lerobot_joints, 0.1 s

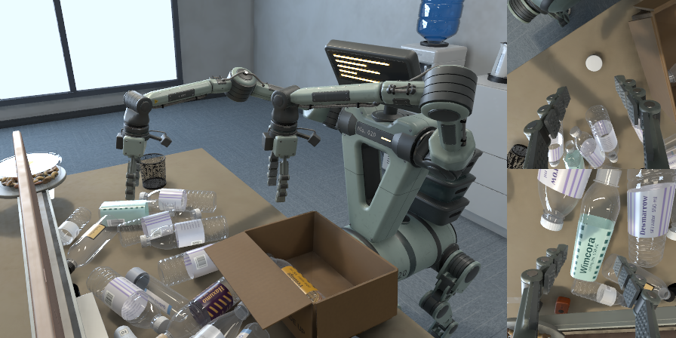R joints 111 18 -124 40 -63 82 -141, 768 -255 863, 16 -7 -98, 40 92 0, 70. L joints 134 23 -114 106 -52 72 52, 460 4 900, 3 -10 -99, 29 95 -9, 68. Torso joints 225. Camera 979 773 1388, -46 -78 -43, -86 50 0
{"right_j1.pos": 111.3, "right_j2.pos": 18.3, "right_j3.pos": -124.1, "right_j4.pos": 39.7, "right_j5.pos": -63.0, "right_j6.pos": 81.9, "right_j7.pos": -141.1, "right_grip.pos": 60, "left_j1.pos": 133.5, "left_j2.pos": 23.3, "left_j3.pos": -113.9, "left_j4.pos": 105.6, "left_j5.pos": -51.7, "left_j6.pos": 71.9, "left_j7.pos": 52.4, "left_grip.pos": 59, "t1.pos": 225.3}

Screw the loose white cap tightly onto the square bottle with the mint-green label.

{"right_j1.pos": 111.4, "right_j2.pos": 18.6, "right_j3.pos": -124.1, "right_j4.pos": 40.4, "right_j5.pos": -63.1, "right_j6.pos": 81.4, "right_j7.pos": -140.7, "right_grip.pos": 60, "left_j1.pos": 133.0, "left_j2.pos": 18.3, "left_j3.pos": -118.1, "left_j4.pos": 105.6, "left_j5.pos": -52.0, "left_j6.pos": 69.5, "left_j7.pos": 66.0, "left_grip.pos": 59, "t1.pos": 225.2}
